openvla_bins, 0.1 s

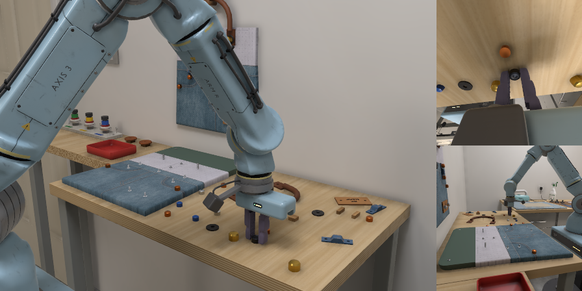R 64 162 823, 0 96 27, 76 17 -62, 17. Camera 393, -1 -96 -27

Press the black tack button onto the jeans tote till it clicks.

128 128 128 128 128 128 0
